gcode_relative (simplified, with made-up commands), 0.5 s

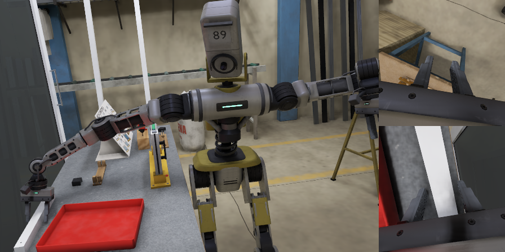R 107 -789 762, 27 -14 -95, 4 -99 15, 54. L 364 402 1063, 21 13 -97, -96 -16 -23, 32. Base. Camera 1228 -239 1436, -95 6 -31, 9 99 -8

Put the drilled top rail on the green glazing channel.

T1 G91 G1 X0.3 Y0.8 Z-0.2 A-0.4 B-0.2 C0.0 S21.2
